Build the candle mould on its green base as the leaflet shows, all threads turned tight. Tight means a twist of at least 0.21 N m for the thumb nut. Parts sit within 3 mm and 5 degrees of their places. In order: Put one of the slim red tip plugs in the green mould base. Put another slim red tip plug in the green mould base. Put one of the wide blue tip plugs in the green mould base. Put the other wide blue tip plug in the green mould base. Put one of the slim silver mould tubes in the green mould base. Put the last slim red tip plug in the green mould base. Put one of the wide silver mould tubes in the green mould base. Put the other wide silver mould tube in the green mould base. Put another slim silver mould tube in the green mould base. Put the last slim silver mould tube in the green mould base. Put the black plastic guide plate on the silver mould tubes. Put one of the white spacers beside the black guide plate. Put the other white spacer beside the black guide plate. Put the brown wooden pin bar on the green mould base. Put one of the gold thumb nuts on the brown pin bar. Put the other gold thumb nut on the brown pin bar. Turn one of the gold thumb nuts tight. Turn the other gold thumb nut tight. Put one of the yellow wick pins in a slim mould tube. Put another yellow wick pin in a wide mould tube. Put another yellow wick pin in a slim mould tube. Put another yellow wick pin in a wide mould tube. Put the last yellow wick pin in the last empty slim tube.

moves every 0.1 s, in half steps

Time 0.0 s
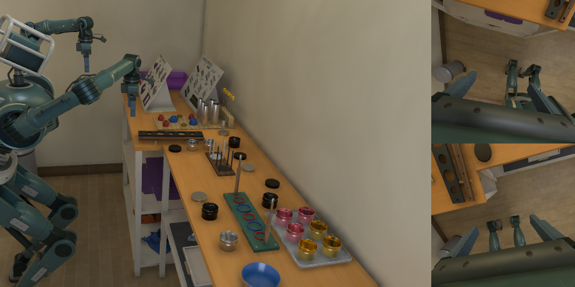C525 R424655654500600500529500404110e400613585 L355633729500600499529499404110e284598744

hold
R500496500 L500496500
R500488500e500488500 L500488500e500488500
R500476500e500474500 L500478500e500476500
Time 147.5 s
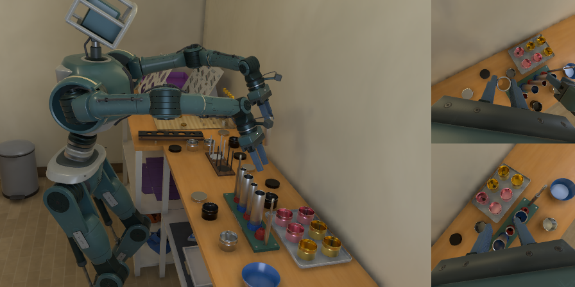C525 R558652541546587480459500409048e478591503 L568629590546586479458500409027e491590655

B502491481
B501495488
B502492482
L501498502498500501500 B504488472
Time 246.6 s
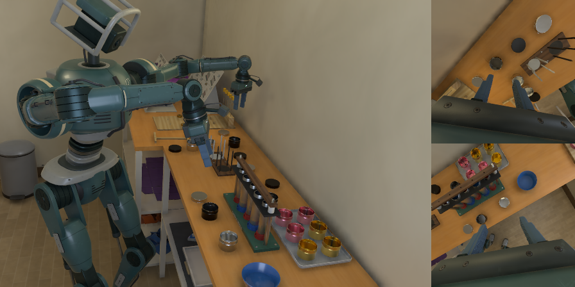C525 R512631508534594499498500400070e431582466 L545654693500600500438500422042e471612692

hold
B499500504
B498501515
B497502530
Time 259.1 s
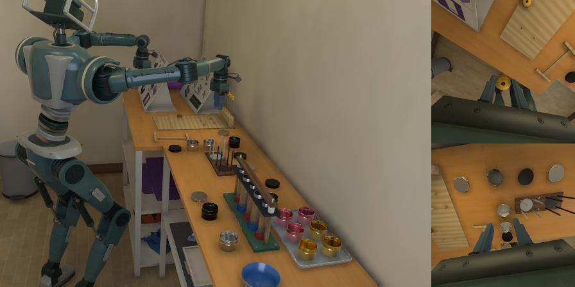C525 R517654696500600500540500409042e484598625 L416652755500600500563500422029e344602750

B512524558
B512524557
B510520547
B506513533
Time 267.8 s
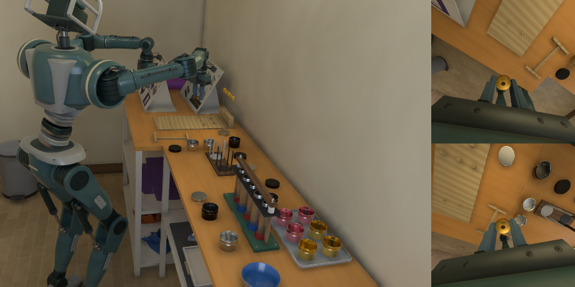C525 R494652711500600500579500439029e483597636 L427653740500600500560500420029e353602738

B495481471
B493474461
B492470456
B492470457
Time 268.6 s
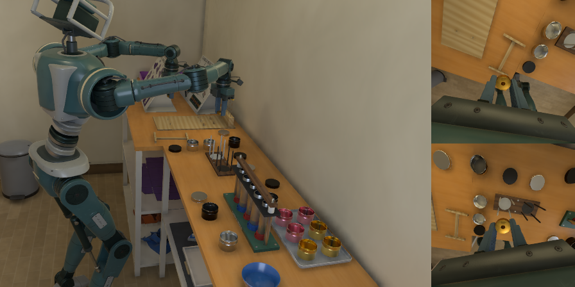C525 R522652663500600500565501424029e495597594 L463652706500600500542500409029e389602720

B500496493
B500490485
B500481473
B500474463
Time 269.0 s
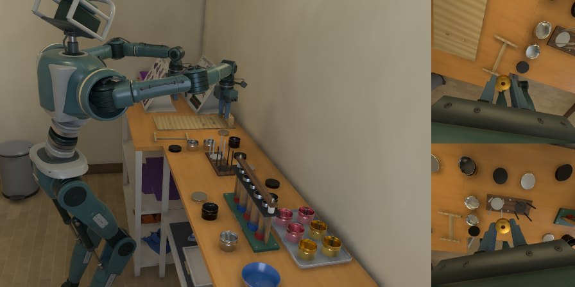C525 R527652654500600500561499421029e497596585 L470652699500600499538499408029e397602716

B500471458
B500470456
B499473460
B499477467
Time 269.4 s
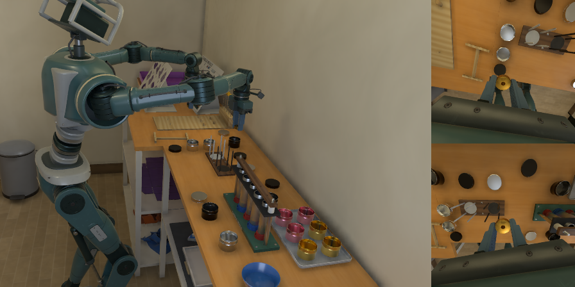C525 R541652623500600500550500413029e502597559 L490653675500600500526500403029e420602702

B500484476
B500492487
B501496493
B502492488
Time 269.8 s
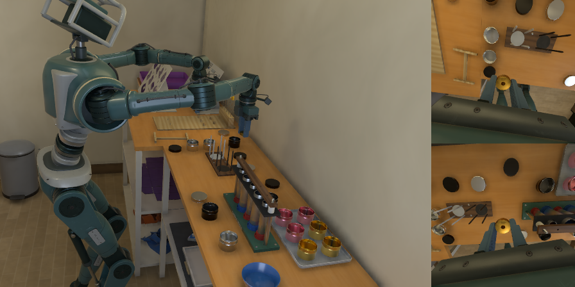C525 R545652611500600500546500411029e502597549 L497652666500600500521500402029e428602696

B504484476
B505476464
B506471457
B506469456
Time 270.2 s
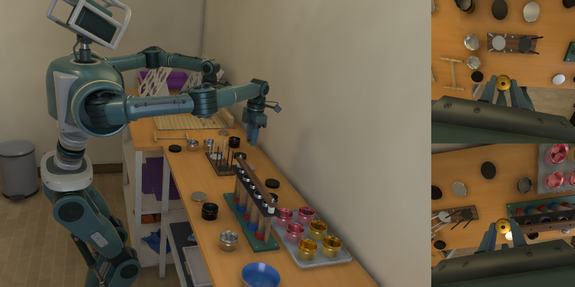C525 R553652588500600500536500407029e504596530 L510653647500600500511500401029e445602684

B506471459
B505476465
B504483474
B502491486
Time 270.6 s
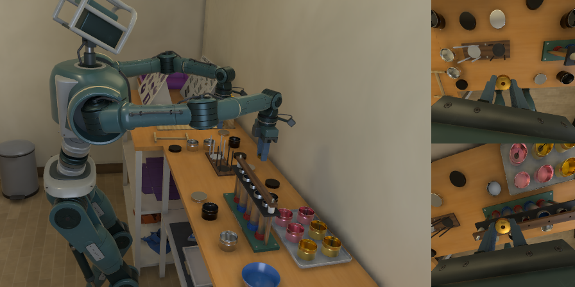C525 R559653561500600501526501403029e504597509 L523652624500600500500500400029e462602668

B501496493
B503493488
B507484476
B511476464
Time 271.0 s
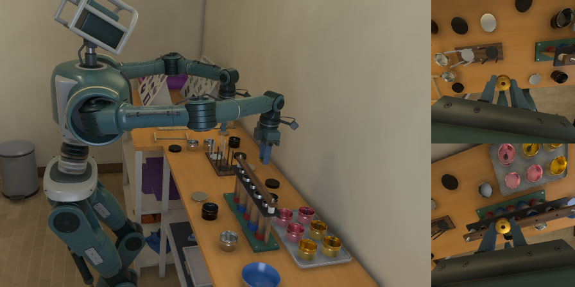C525 R560652551500600499522499402029e504596501 L528652617500600499496499400029e469602662

B512472456
B512471454
B512472458
B510477466
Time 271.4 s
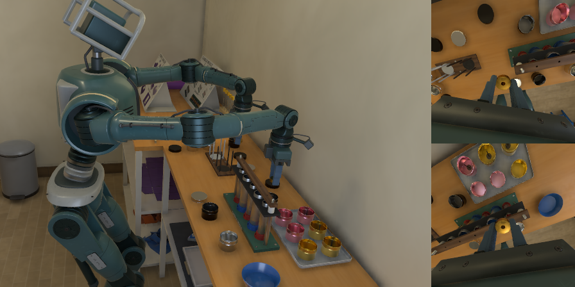C525 R565652518500600500508500400029e502597477 L541652588500600500482500402029e489602641

B507484475
B503493488
hold
hold
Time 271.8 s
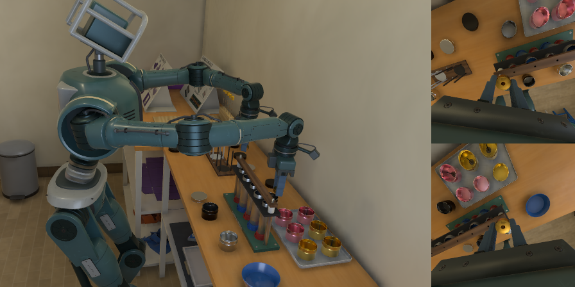C525 R566652507500600500504500400029e501597469 L545652577500600500477500403029e495602633

hold
hold
hold
hold
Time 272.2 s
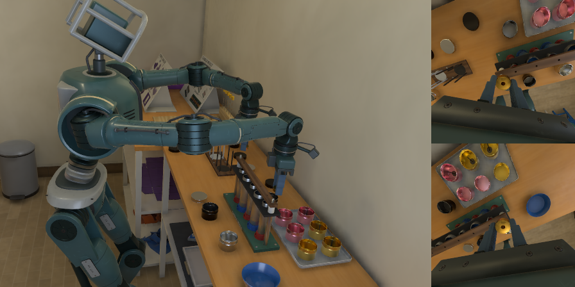C525 R566652507500600500504500400029e501597469 L545652578500600500478500403029e495602634

R492500501 L492500503
R485500501499500503500 L487500504501500502500
R487498500 L489500504
hold
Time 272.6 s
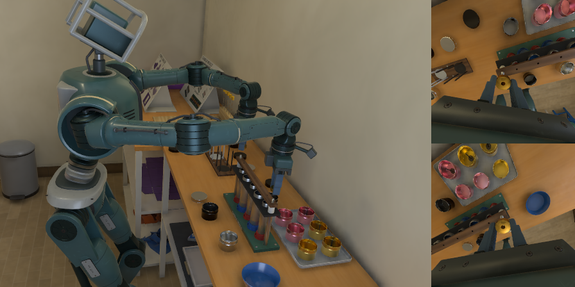C525 R563652508499600499504499400029e500596468 L543652578499600500478500403029e495602635

hold
hold
R501516504 L500516500
R499532504 L499532503
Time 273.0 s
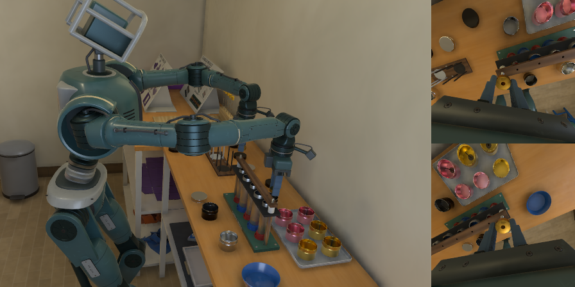C525 R563655508499600499504500400029e500597468 L543655578499600500478500403029e495603635

R499534503 L499534503
R501528502 L499528503
R498524501 L500524500
R498522501 L500522500
